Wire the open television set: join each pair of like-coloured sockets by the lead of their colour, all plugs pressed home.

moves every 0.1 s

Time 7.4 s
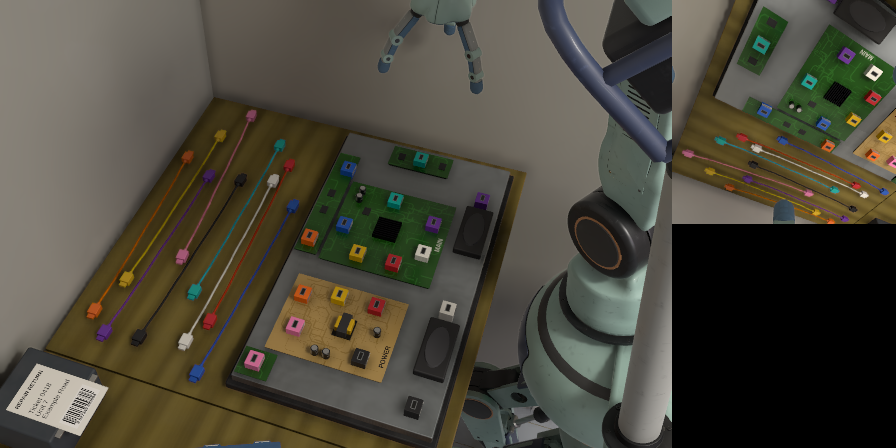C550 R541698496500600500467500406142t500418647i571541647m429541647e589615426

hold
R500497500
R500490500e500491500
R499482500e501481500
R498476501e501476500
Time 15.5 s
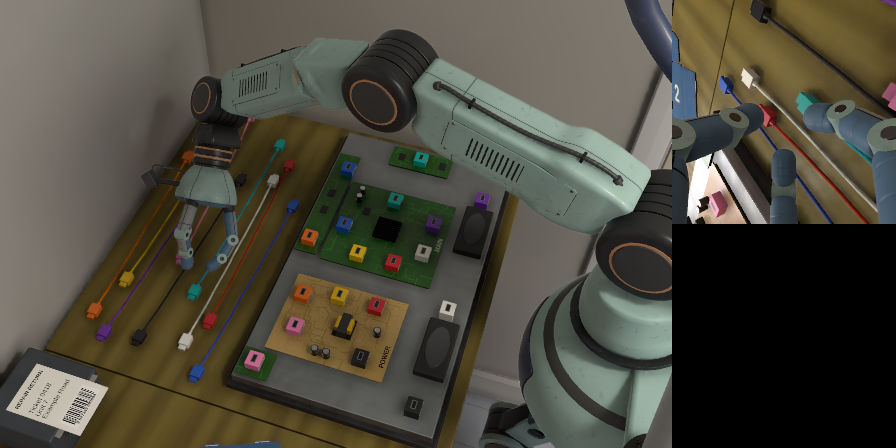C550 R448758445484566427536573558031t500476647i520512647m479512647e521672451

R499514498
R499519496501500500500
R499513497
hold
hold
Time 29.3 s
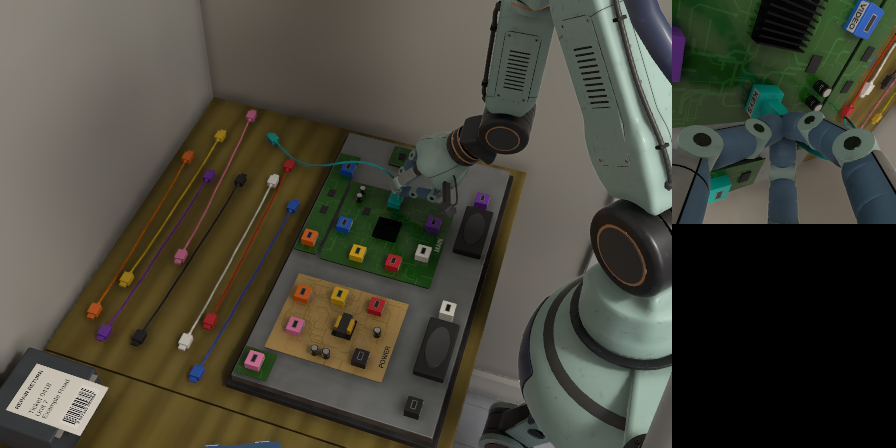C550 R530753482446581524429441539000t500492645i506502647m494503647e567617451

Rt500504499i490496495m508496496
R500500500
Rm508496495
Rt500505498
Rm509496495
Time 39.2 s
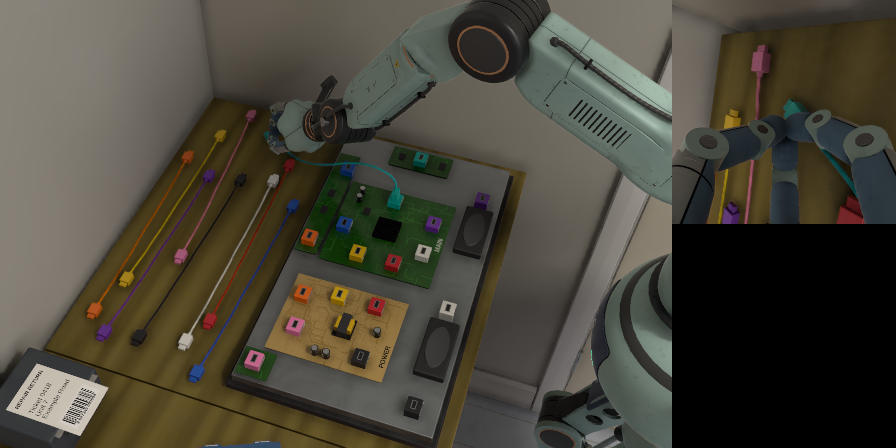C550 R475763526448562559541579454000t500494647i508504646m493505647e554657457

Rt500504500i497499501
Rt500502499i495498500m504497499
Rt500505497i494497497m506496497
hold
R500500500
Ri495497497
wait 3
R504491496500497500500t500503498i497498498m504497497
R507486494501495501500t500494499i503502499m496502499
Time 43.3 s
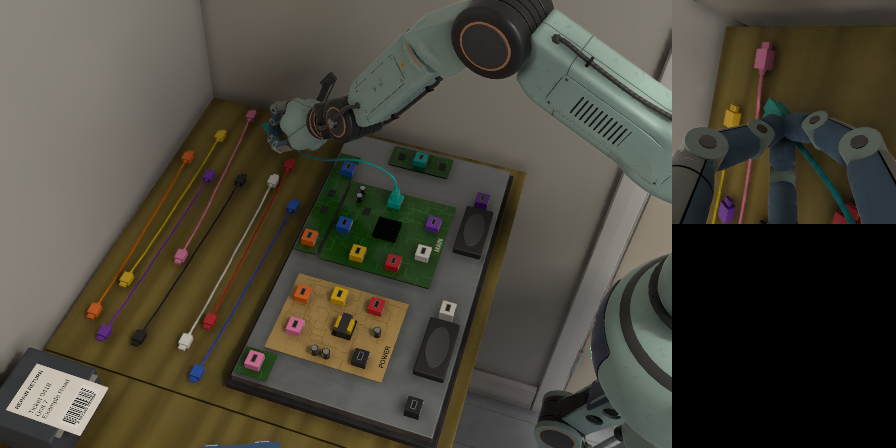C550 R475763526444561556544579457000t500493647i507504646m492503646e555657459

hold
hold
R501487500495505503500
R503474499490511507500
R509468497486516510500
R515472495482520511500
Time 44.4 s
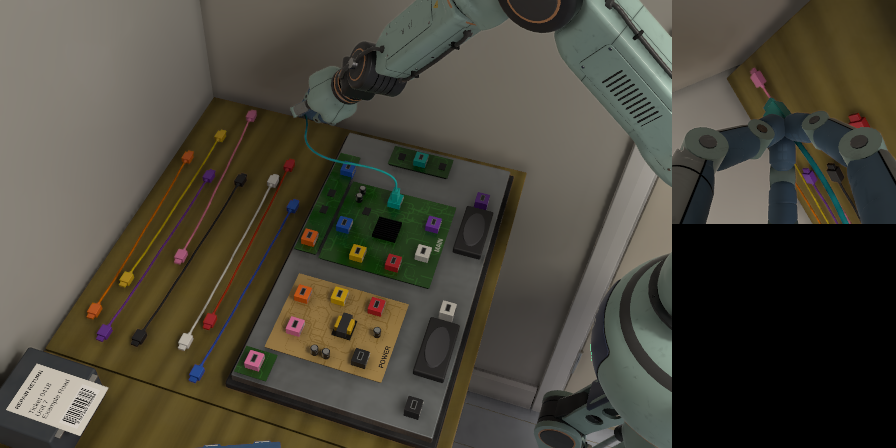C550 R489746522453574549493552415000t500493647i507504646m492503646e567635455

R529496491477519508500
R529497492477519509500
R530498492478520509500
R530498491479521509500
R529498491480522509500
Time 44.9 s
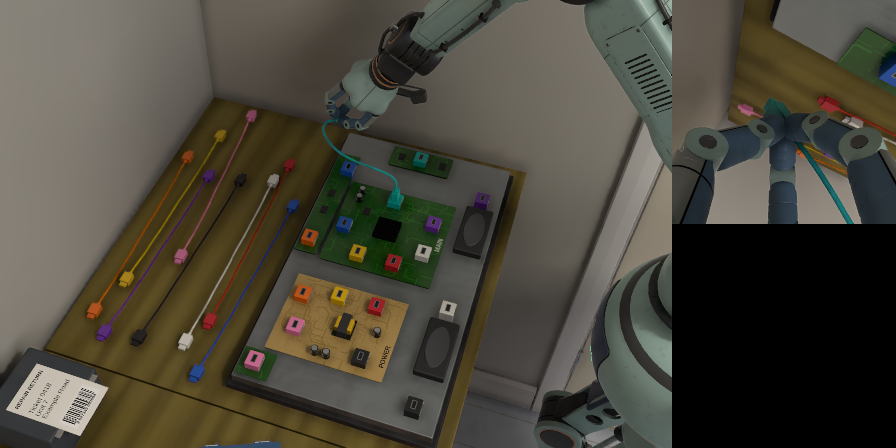C550 R506744517454583531450505414000t500493647i507504646m492503646e576627456

R529499491481522509500
R529499491482522509500
R529499491482523509500
R528499491482524509500
R528500491482524509500
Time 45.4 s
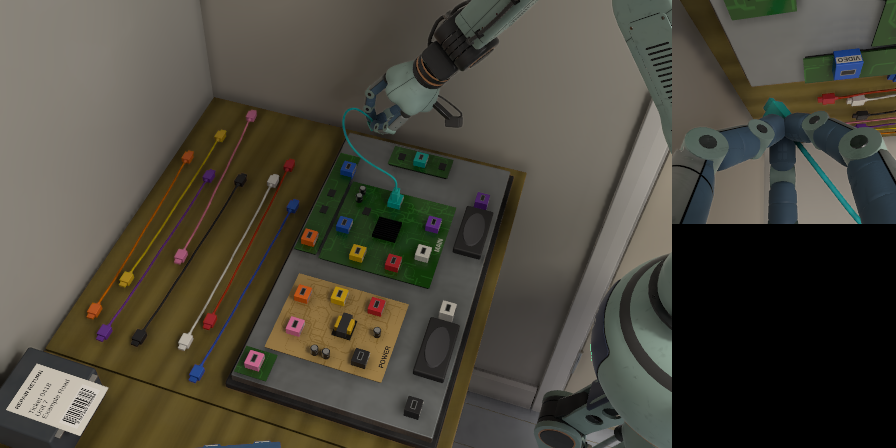C550 R522743512451584522421467448000t500493647i507504646m492503646e585621456

R528500492483524509500
R528500492484524509500
R528500491484524509500
R527501491484524508500
R525503492485523508500
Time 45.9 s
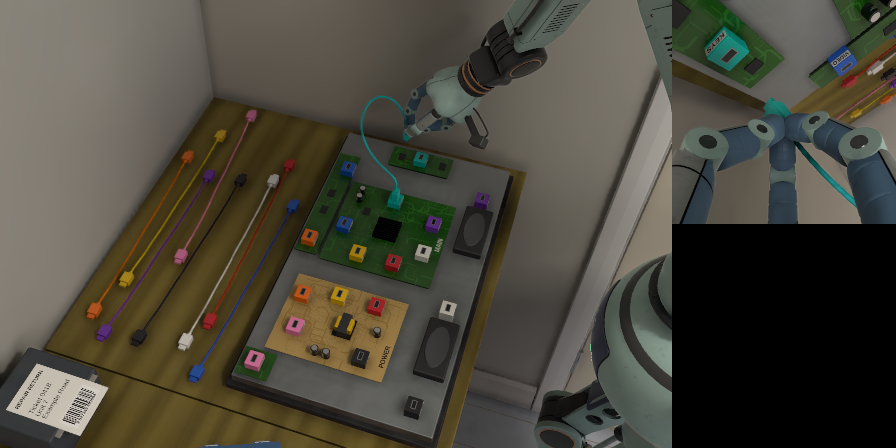C550 R537743507446582520417444500000t500493647i507504646m492503646e592616456

R519510494488518506500
R511515496491512503500
R505511499495506501500
hold
hold
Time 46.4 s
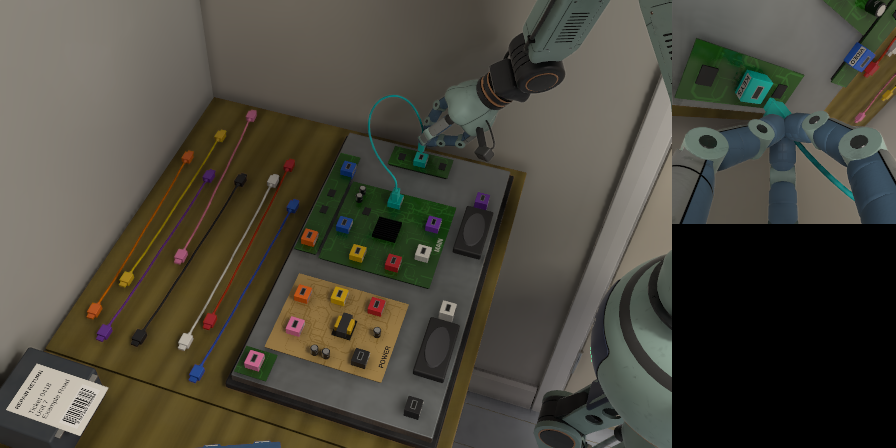C550 R543748506445581520423441525000t500493647i507504646m492503646e593618459

hold
R500505500501501500500
R501510501503502501500
R501510501502502501500
R500506501501501500500
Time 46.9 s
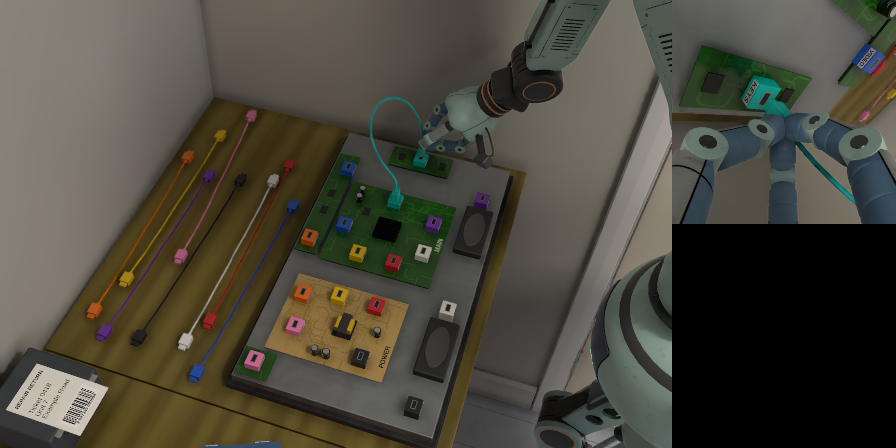C550 R543751506444580522424440525000t500493647i507504646m492503646e592620461

hold
hold
hold
R501501501
R501503501
R500504500500501501500
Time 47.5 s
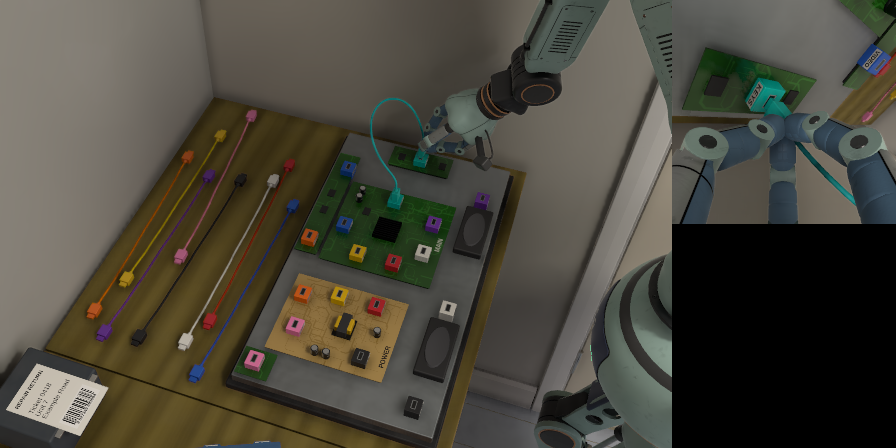C550 R543752506445580523424440525000t500493647i507504646m492504646e591621462

R500504500
R501505499
R501507499
R501509500
R502510500
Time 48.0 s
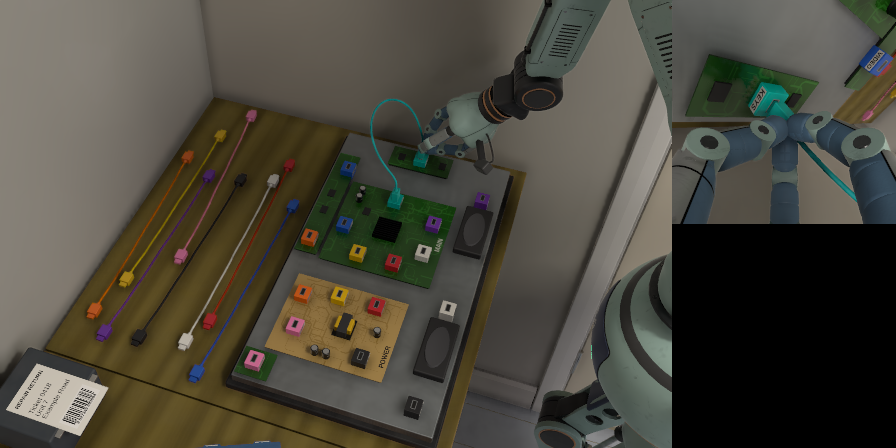C550 R544753506444579524425439525001t500494646i508506647m492505647e591622463

R502511500
R502512499
hold
hold
hold
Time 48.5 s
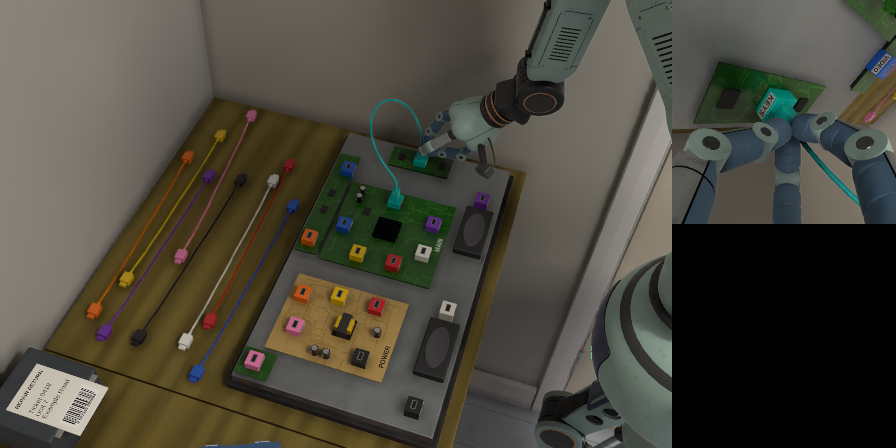C550 R545755506443579524425438525002t500497645i509509648m491508647e591623465

hold
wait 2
R499504500
R498501500
R497499501
R498497501t500499500i494494496m505495497
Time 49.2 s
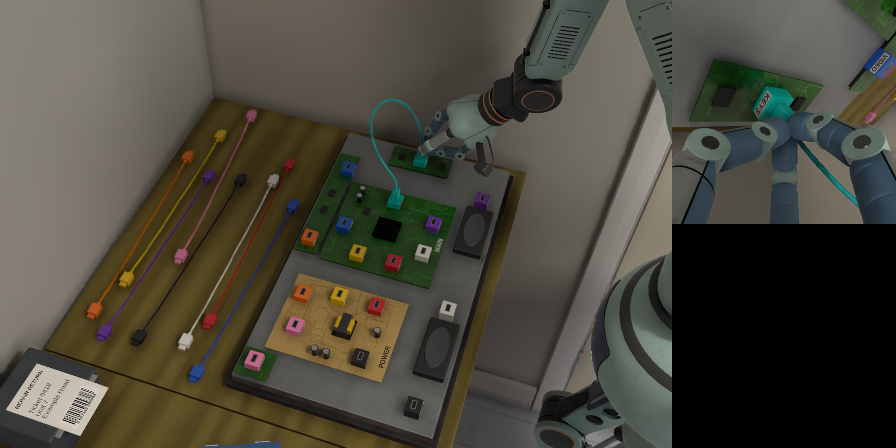C550 R544754506444579523425439525000t500496645i508506647m492505647e591623464

R499497500
R499497500t500503498i492494495m507495496
R499498500t500505498i491494495m508495496
Rt500506497i490494494m509495495
Rt500507497i489493494m510494494
Ri488493493m511494493
Rt500507496
Rt500501498i495496495m505497496
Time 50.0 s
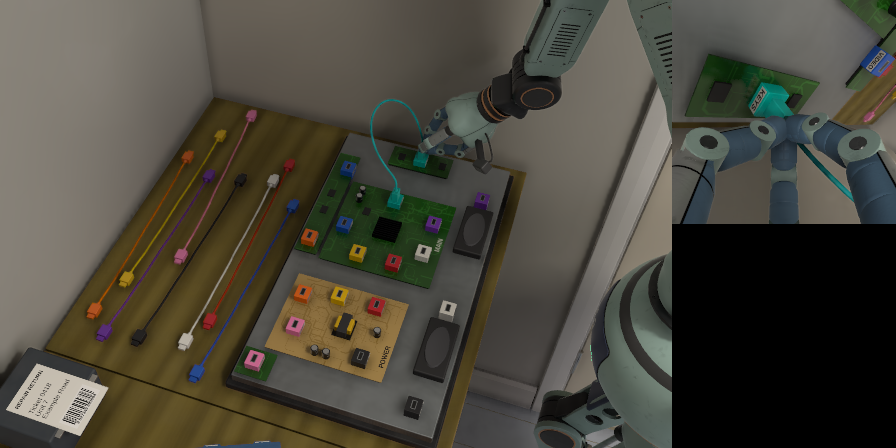C550 R544753506444580523424440525000t500495646i506504647m493504646e591622463

Rt500490500i506502498m495503499
Rt500483501i513507500m488507500
Rt500484502i513508501m486509501
R500500500m490506502
Rm495503501
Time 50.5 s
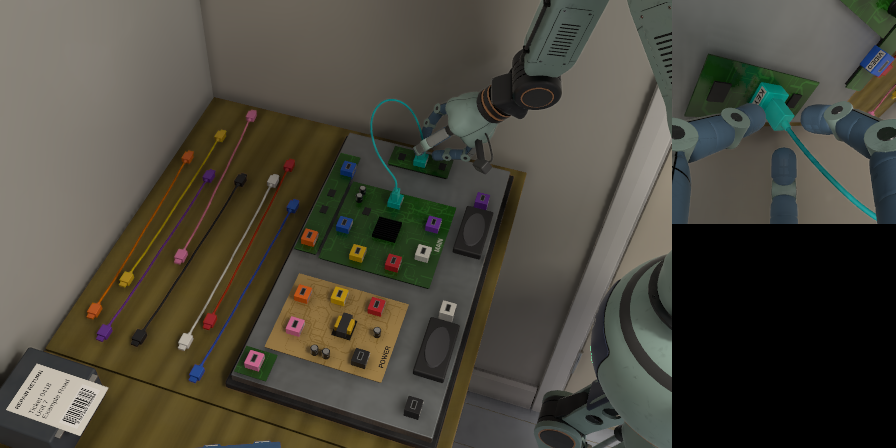C550 R544753506444580523424440525030t500477647i519511647m480511647e591622463

Rt500499500
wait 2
R502498499
R510486496501501500500
R518471491502503501500
R519458488503508501500
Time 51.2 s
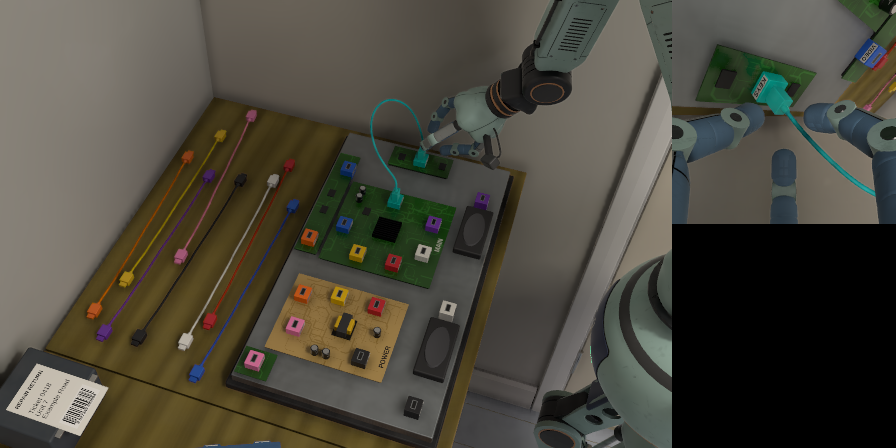C550 R546749505444579525425439526031t500476647i520512647m479512647e595616458

R514451487503513501500
R501449488502516502500
R487451488500517503500
R470465485496515503500
R456482481493512503500
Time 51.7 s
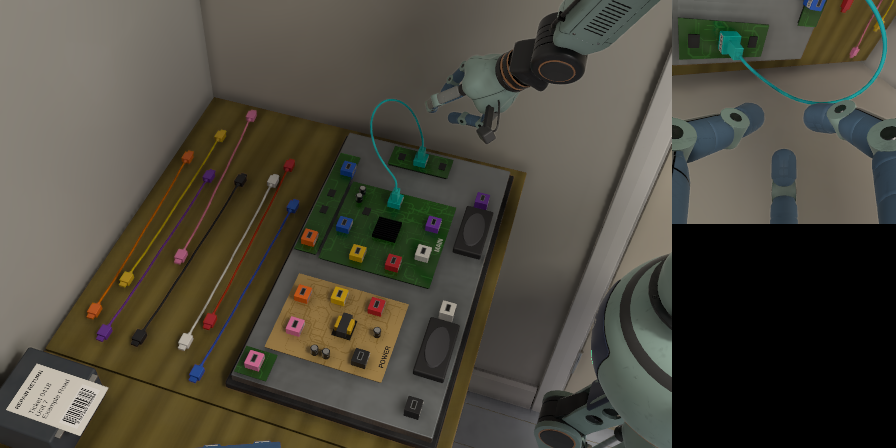C550 R545722497450576541438436545031t500476647i520512647m479512647e605602432

R449495478489512503500
R447503477486513502500
R448508477485513502500
R448511477484514502500
R448513477482516501500
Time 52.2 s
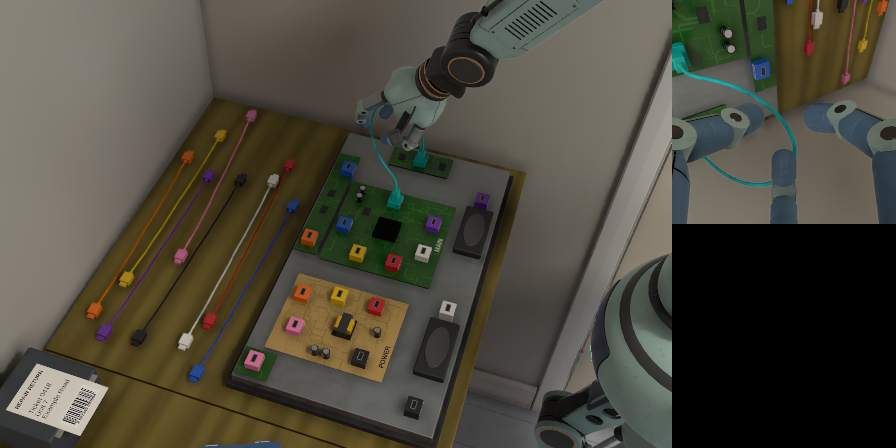C550 R517723484457584532456449574031t500476647i520512647m479512647e593606431

R448515476481516501500
R449515476480516502500
R450516478479517502500
R449516479477517502500
R449517479476516501500
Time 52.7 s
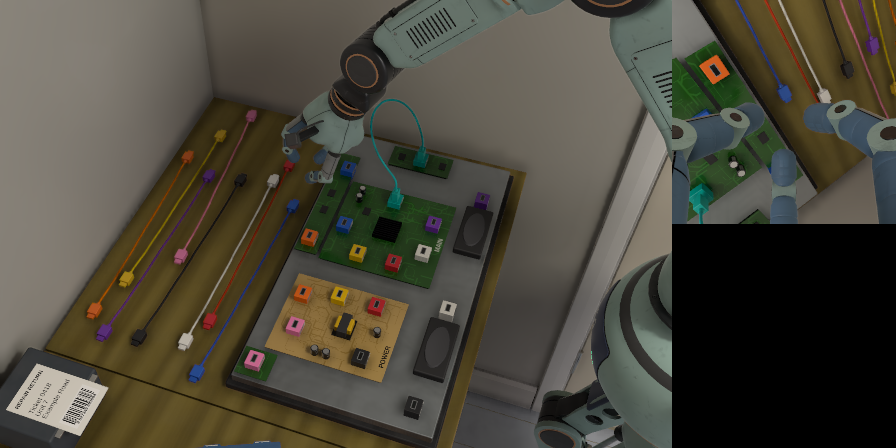C550 R489731470463592510484483597031t500476647i520512647m479512647e574618435

R451517480475516502500
R451518481475516502500
R452518482475514502500
R452520482473513503500
R453521482473512504500
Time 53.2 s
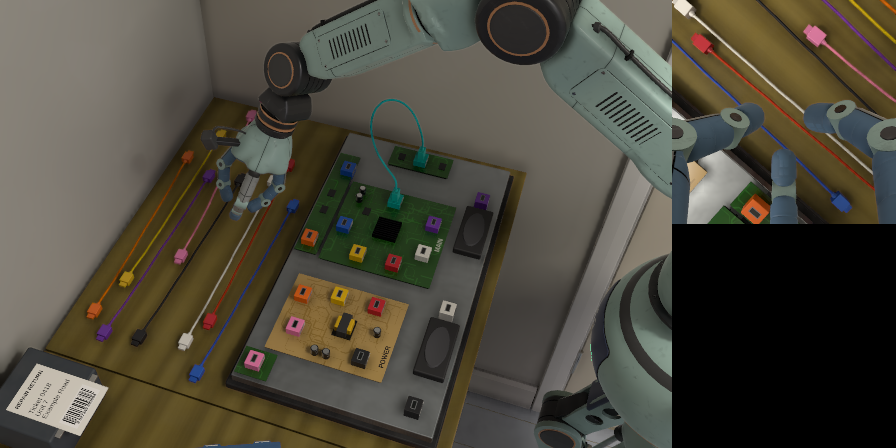C550 R463741457460589476512531594031t500476647i520512647m479512647e556640442

R454523483473511504500
R457527485473510504500
R462532488473508504500
R474533492477506504500
R486531497482505504500
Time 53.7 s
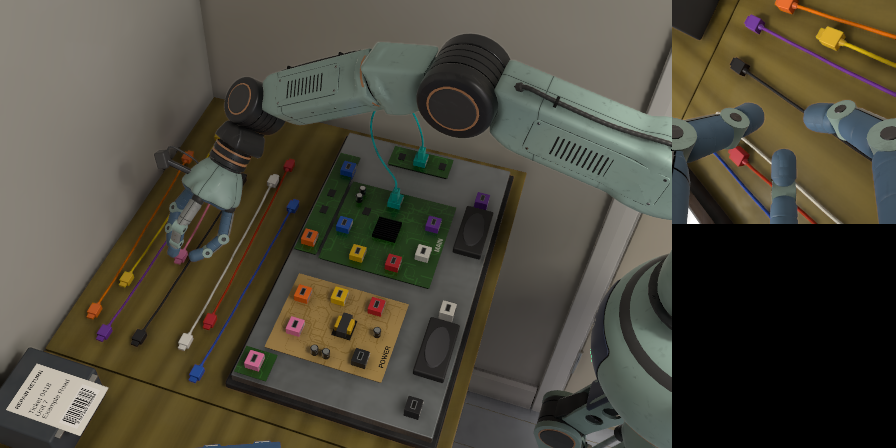C550 R441755447451567445523571566031t500476647i520512647m479512647e544675449

R495518501490504503500
R499507502
hold
R500501501500500500500
R500501502
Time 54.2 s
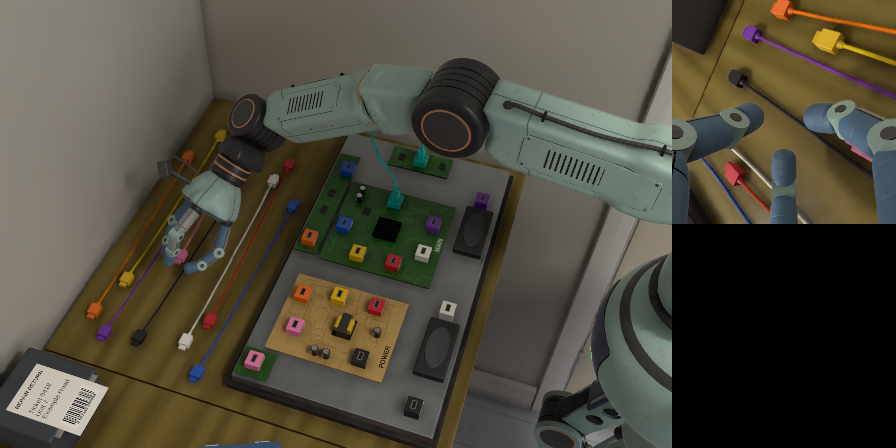C550 R440760447447561440523577559031t500476647i520512647m479512647e544683451

hold
hold
B502504500
B505511500
B509518500
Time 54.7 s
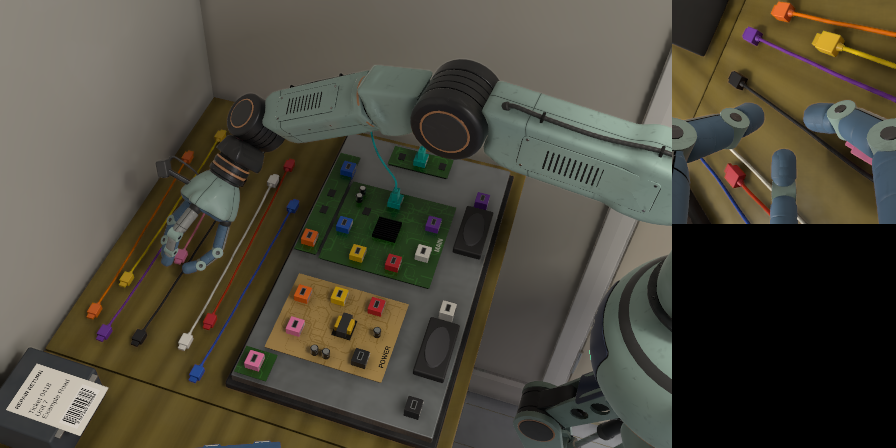C550 R439759446447561440523578559031t500476647i520512647m479512647e542684449

B513524500
B515529500
B517532500
R500500499 B517532501
B516531501
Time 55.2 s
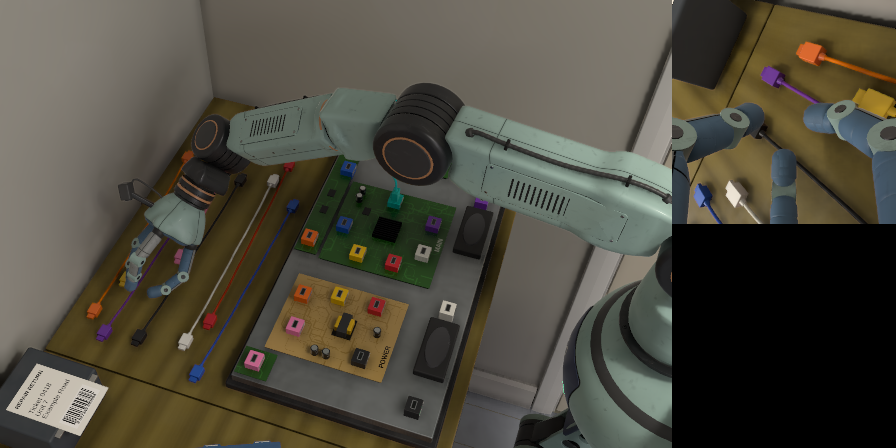C550 R427760435448561440523577559031t500476647i520512647m479512647e530684437

B515529500
B512524500
B509518500
B506511500
hold
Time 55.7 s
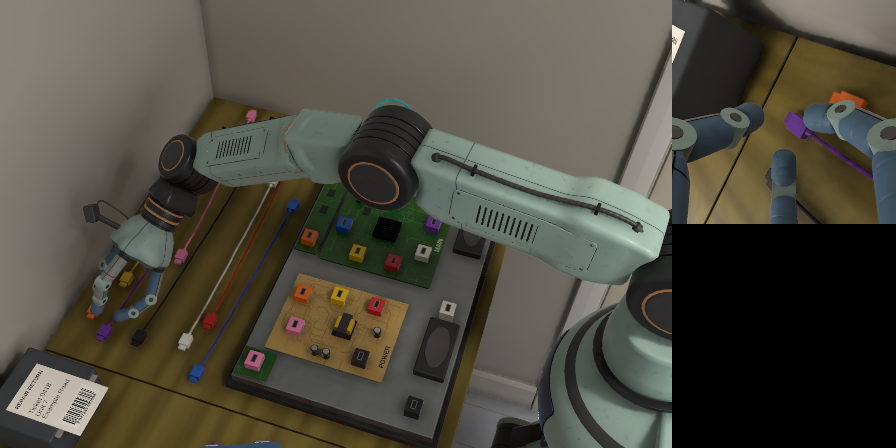C550 R416760423448561440523577559031t500476647i520512647m479512647e520684428

hold
hold
hold
hold
R499510500
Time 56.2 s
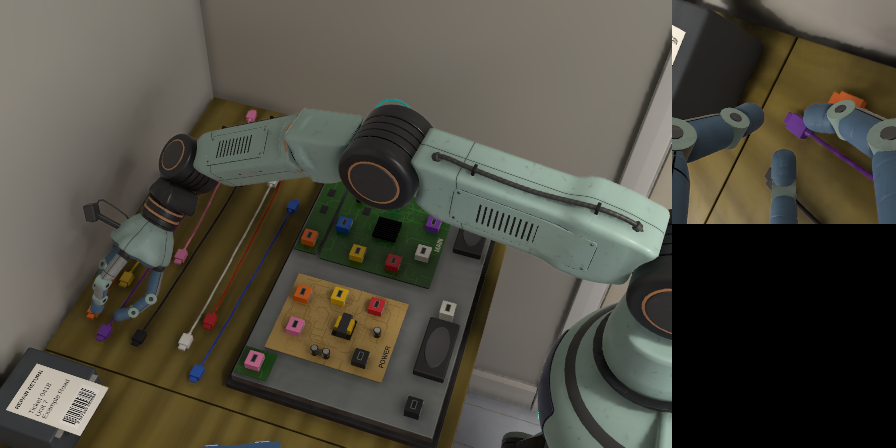C550 R416760424448561440523577559031t500476647i520512647m479512647e520684428

R499518500
R499514500
hold
R500500500
hold
R500501500t500506500i496497500m505497500
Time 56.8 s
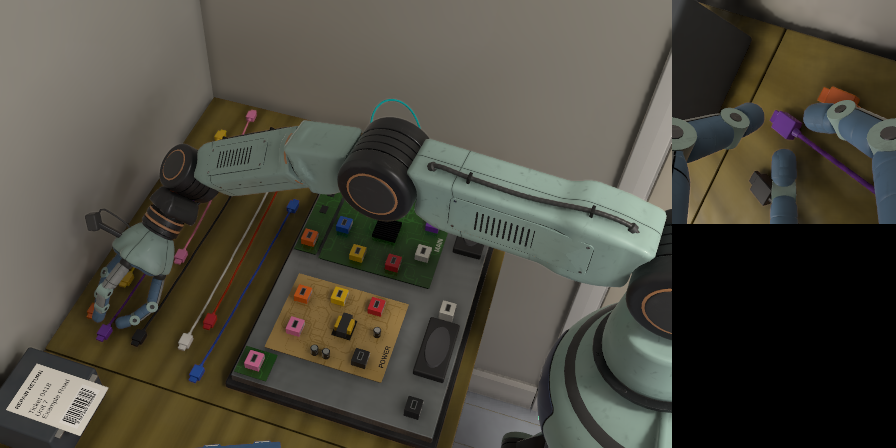C550 R416765424448561440523577559031t500476647i520512647m479512647e520689428

R501505499500499500500
R501509497t500506500i496497500
R501510498500499501500t500506500i495497500m505497500
R500508499t500505500i495497500m505497500
R500507500500500500500t500506500i495497500m504499500
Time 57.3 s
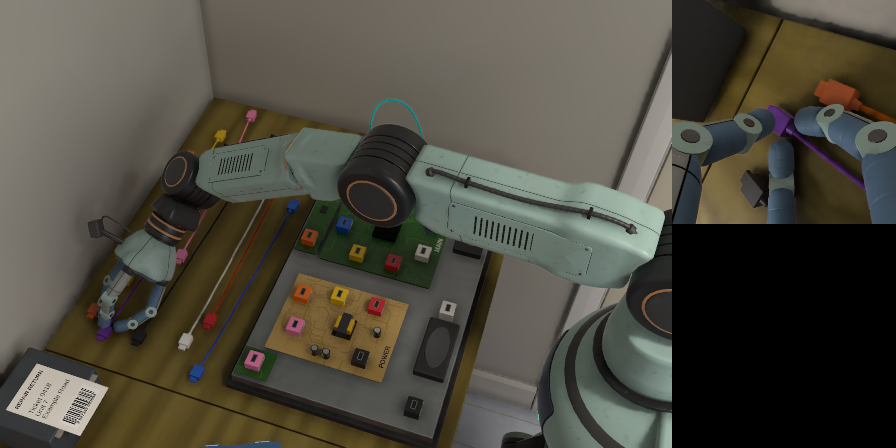C550 R416768423448560440521578559014t500486647i514508647m486505646e520692428

R499507500t500506500i495497500m505500501
R499507500t500506500i495497500m505501501
R499507500t500506500i495497500
Rt500501500i494498500m503504501
R499506499i494498499m501505500
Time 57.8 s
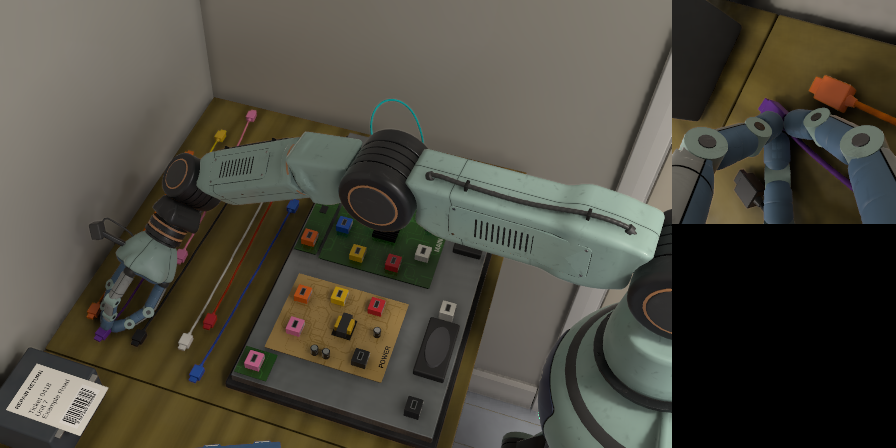C550 R416769423448560439522578559003t500490648i509503648m491500646e520694428

R499507499t500501498i493498499
Rt500507497i494499497m505503499
Rt500511495i491497494m509501497
R499505499i492498495
R498502499
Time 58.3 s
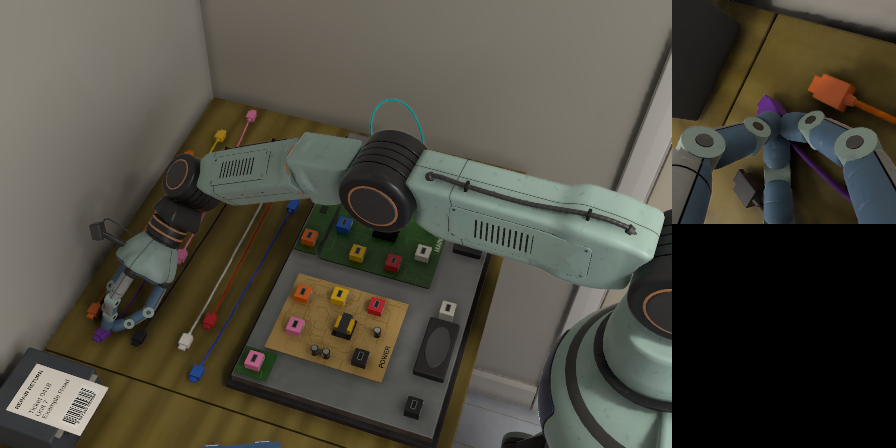C550 R416770423448560439522578559000t500490648i506502647m492499645e520695428

R498499499
R499495499
R499491500
R500486500
R500484500t500508496i491495495m509498496
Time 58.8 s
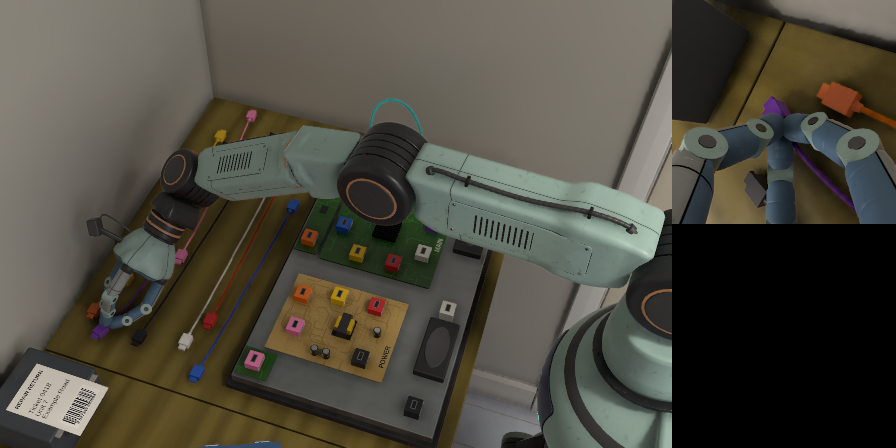C550 R416766423448561440522578559000t500492647i506504647m492501646e520690428

R500488500t500509496i490494494m510497495
Rt500510495i489494493m511497494
Rt500511494i488493492m512496493
Rt500507496i492495495m508498496
R502499501501500499500
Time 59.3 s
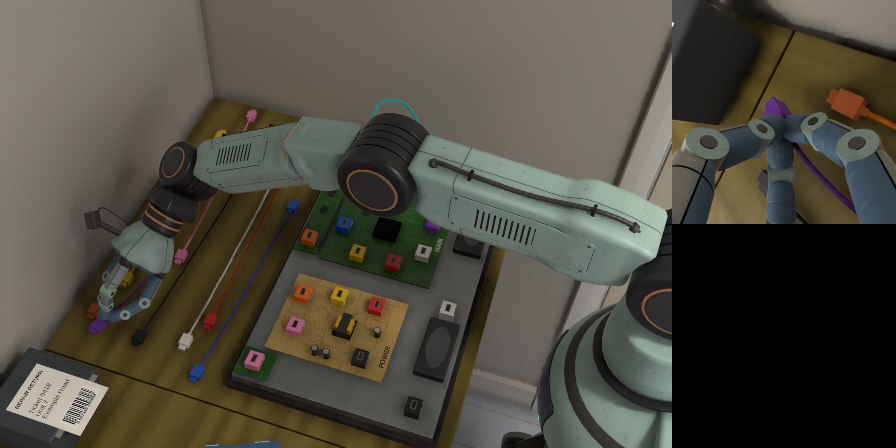C550 R416763423448561440522578559000t500493647i506504647m492502646e520687428

R512493504506499497500t500508496i490494494m510497495
R525488507512497495500t500510495i489493493m512496494
R536486510520493493500t500511494i487492492m513495493
R542488512526489493500t500512493i485491490m515494491
R544490512527487494500t500513492i484490489m516493490
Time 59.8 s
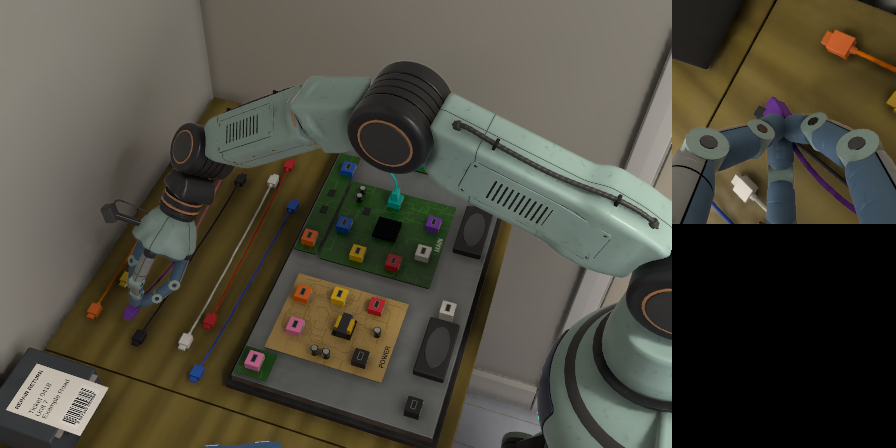C550 R428759427457576452522561576000t500493647i506504647m492501646e523662425

R544491512527485495500t500514492i483490488m517493490
R543492512526483496500t500509495i489493493m512496494
R543492512526481496500t500506497i493495496m508498497
R544492512525480497500
R544493513524479497500i492495495m509498496
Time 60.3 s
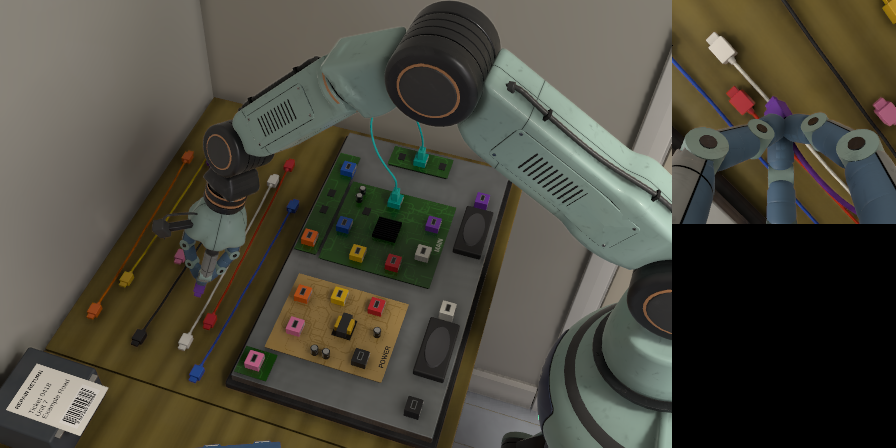C550 R454755436471595487494512599000t500493647i506504647m492502646e533638418

R544493513522478497500t500508496i491494494m510497495
R545493513521476497500t500509495i490493493m511496494
R546493514520475498500t500510495i488493493m512496494
R547493515519475498500i487492492m513495493
R550493516518474498500t500511494i486492491m514495492
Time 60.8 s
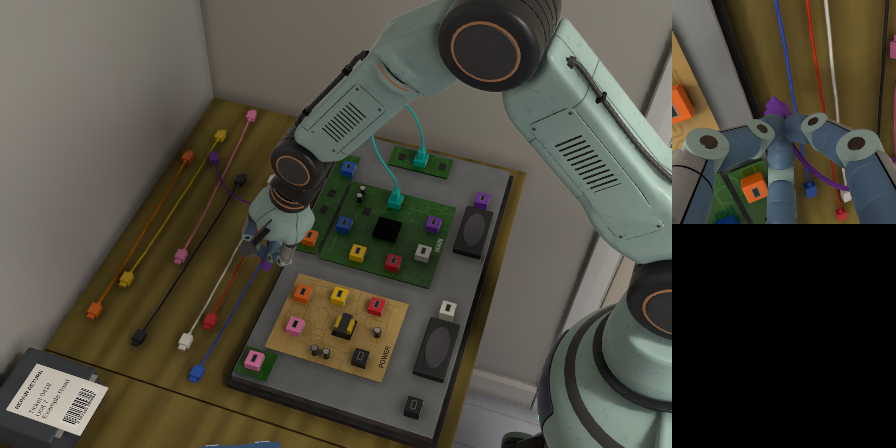C550 R479751445474596513452475584000t500493647i506504647m493502646e545622414

R552493516516474498500t500512493i485491490m515494491
R554493516514474499500t500513493i484490489m516493490
R555493518512475500500t500512494i486491491m515494492
R557493519510476501500t500507497i492494495m509497496
R557493519508478502500t500506497i493495496m508498497
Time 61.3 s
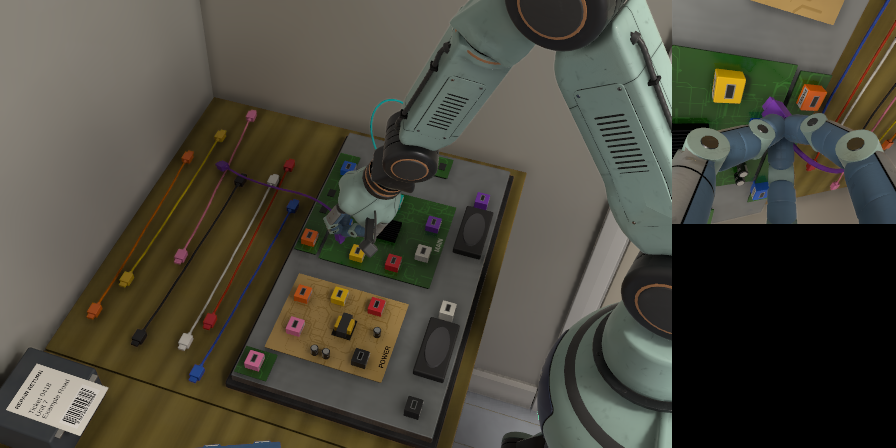C550 R509747455464591522421458544000t500493647i505504647m493502646e561612417

R556493518507481503500
R555494517506483504500i492495495
R554495517504486505500t500507496
R551498516502488505500
R540506513500492504500
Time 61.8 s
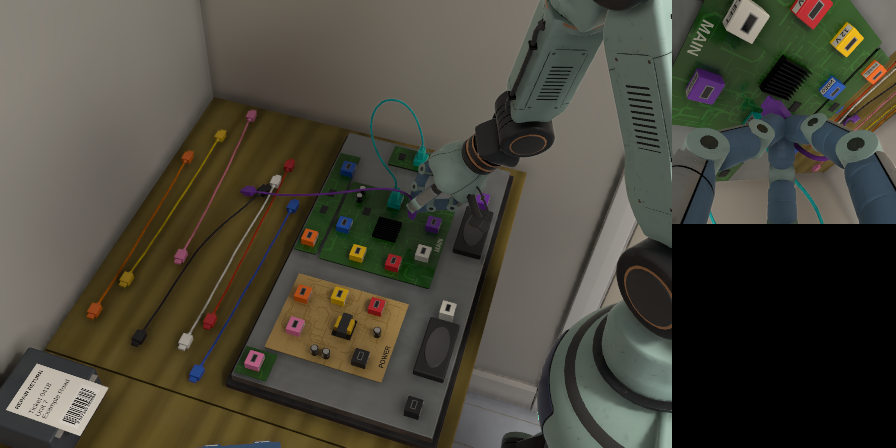C550 R538744465450585517416448514000t500493647i505504647m493502647e578609426

R527512509498495502500
R513510505
hold
hold
hold
